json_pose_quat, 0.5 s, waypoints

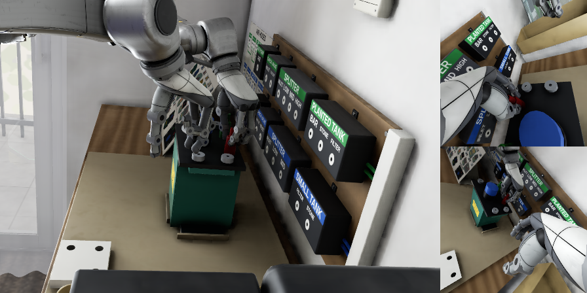R 572 -267 316, -7 -5 -100, 82 57 -9, 66, tips 12 10 134, 26 91 135, 7 92 135, -11 43 71. L 715 -44 243, 0 -1 -100, -58 82 -1, 14, tips 16 -35 134, 27 -63 135, 6 -67 135, -11 -46 60. Base. Camera 516 -941 623, 18 90 -40, 98 -13 14
{"right": {"position": [0.572, -0.267, 0.316], "rotation": [0.019, -0.461, -0.886, 0.041], "gripper": 0.066, "thumb": [0.012, 0.010, 0.134], "index": [0.026, 0.091, 0.135], "middle": [0.007, 0.092, 0.135], "ring": [-0.011, 0.043, 0.071]}, "left": {"position": [0.715, -0.044, 0.243], "rotation": [0.001, 0.302, -0.953, 0.004], "gripper": 0.014, "thumb": [0.016, -0.035, 0.134], "index": [0.027, -0.063, 0.135], "middle": [0.006, -0.067, 0.135], "ring": [-0.011, -0.046, 0.060]}, "base": [0.000, 0.000, 0.000]}

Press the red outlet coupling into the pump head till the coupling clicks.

{"right": {"ring": [-0.011, 0.043, 0.070]}, "left": {"position": [0.716, -0.044, 0.247], "gripper": 0.000, "thumb": [0.019, -0.062, 0.123], "index": [0.023, -0.050, 0.130], "middle": [0.006, -0.054, 0.129]}}
